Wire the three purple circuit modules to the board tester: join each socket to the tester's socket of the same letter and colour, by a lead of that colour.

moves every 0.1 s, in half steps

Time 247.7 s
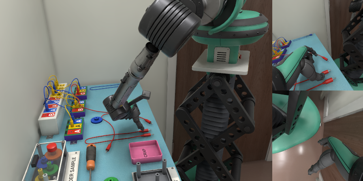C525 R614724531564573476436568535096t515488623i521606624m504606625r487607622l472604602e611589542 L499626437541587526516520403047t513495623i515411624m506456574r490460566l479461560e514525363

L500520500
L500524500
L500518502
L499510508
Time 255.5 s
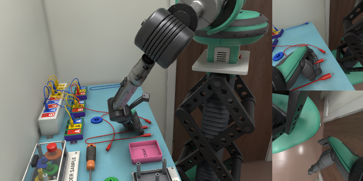C525 R614724530564573476436568535096t515488623i521606624m504606625r487607622l472604602e611589542 L500637436544589508517500401000t518465605i519443607m507457571r490460563l479461557e512532365

Li501506498m500500497r500500497l501499497
Lm500500497r500500497
Lm500500497r500500497l500500498
hold
Li501506497m500500497r500499497l500500498
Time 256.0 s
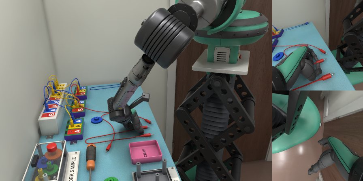C525 R614724531564573476436568535096t515488623i521606624m504606625r487607622l472604602e611589542 L500637436544589508517500401000t518465606i519443607m507457566r490460559l479460553e512532365

hold
Le508512499
Lm500499498r500499499l500499499
Le514514495
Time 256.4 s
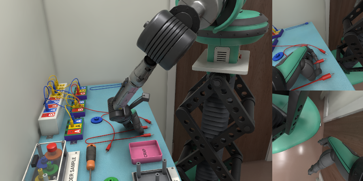C525 R614724530564573476436568535096t515488623i521606624m504606625r487607622l472604602e611589542 L500637436544589508517500401000t518465606i519443607m507456564r490459557l479460552e513533365

hold
Lm500499499r499499499l500499499e514512495
hold
Le518518495
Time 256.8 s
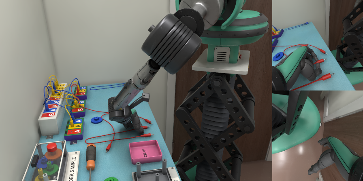C525 R614724530564573476436568535096t515488623i521606624m504606625r487607622l472604602e611589542 L500637436544589507516500401001t518465606i519443607m507455562r490458556l478458551e515535364

Le522520493
L500502498e524522494
Le524524496
Le530528496
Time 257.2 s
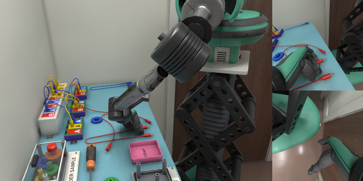C525 R614724531564573476436568535096t515488623i521606624m504606625r487607622l472604602e611589542 L500637436544589508516500401001t518465606i519443607m507455562r490458556l478458551e520539363

Le536534496
Le542538497
L498502498e546544501
Le552548505
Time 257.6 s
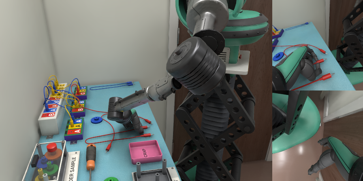C525 R614724531564573476436568536096t515488623i521606624m504606625r487607622l472604602e611589542 L500637436544589508516500401001t518465606i519443607m507455562r490458556l478458551e528546362

Le553552510
Le555554516
Le557556522
L500502498e556558530
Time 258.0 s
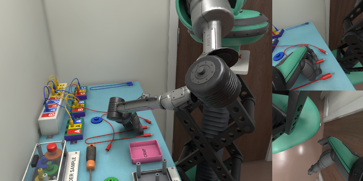C525 R614724531564573476436568535096t515488623i521606624m504606625r487607622l472604602e611589542 L500637436544589508516501401001t518465606i519443607m507455562r490458556l478458551e540557365

L500502498498500500500t501494498e554558534
L500494498e540540527
L498482498498500502500e525518512
L496464500499500510500t501495498i501505498e520494495
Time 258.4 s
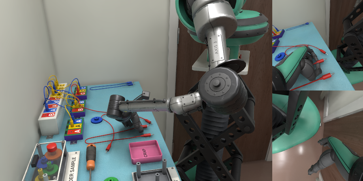C525 R614724531564573476436568535096t515488623i521606624m504606625r487607622l472604602e611589542 L500635436543590507517500401001t518465606i519443608m507455562r490458556l478458551e548565370

L492450499499502518500t501497499i500503499
L484436497498502530500t501498499i500502499m500500501r500500501l500500501
L472430494498502538500t501497499m500501502
L458428493497504544500i501503498m500501503r500500501l501501502
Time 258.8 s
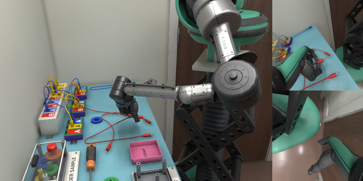C525 R614724530564573476436568535096t515488623i521606624m504606625r487607622l472604602e611589542 L495622435521598505515502401001t518465606i518443608m507455564r490458557l478458552e554560366

L445430490497504548500
L433440488499504552500t500496498i501505497m500499500l501500500
L427450487499506552500t501495497m500499498r500499499
L421460487497504550500t500495498l500499499
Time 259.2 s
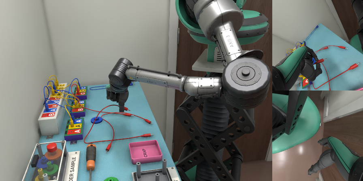C525 R614724531564573476436568535096t515488623i521606624m504606625r487607622l472604602e611589542 L481611433489599504511505401001t518465606i519443607m507455564r490457557l479459552e558559366

L417468487497504552500t500496498i500503498
L415476486497504552500t500497499
L415482486497504552500
L413492486497504552500t501496498i501504498
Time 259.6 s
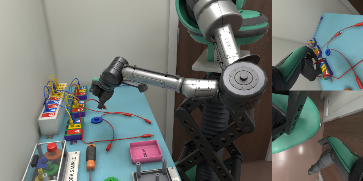C525 R614724530564573476436568535096t515488623i521606624m504606625r487607622l472604602e611589542 L462605430454589502506506400001t518465606i518443607m507455563r490457557l478458552e557562368

L411498486497504552500t501495498i501505498
L411510486497504552500i501506497r500500499
L413520486499504552500t501494497
L425534489499504548500
